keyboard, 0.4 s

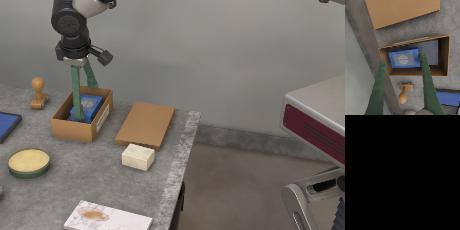R -183 639 1101, 5 96 27, -18 28 -94, 96. Camera 689, 3 52 85, 100 -5 0

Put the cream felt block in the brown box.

> d2 r2 w12 i2
